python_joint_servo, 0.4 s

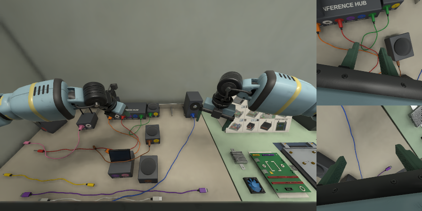R joints 104 50 -93 107 -88 89 86, 444 -248 203, 0 0 -100, -49 -87 0, 106. L joints 104 49 -99 112 -110 62 47, 515 182 197, 45 -19 -87, -39 -92 0, 42. Torso joints 506. Base. Head 0 40. Camera 114 0 591, 76 0 -65, 0 -100 0
right.servo_j([1.822, 0.878, -1.623, 1.872, -1.530, 1.557, 1.507])
right.gripper.move(0.106)
left.servo_j([1.821, 0.847, -1.720, 1.955, -1.928, 1.086, 0.815])
left.gripper.move(0.042)
torso.move(0.506)
base.move(0.000, 0.000, 0.000)
head.move(0.001, 0.701)

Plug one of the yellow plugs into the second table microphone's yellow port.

left.servo_j([1.774, 1.081, -1.731, 2.129, -1.851, 0.949, 0.435])
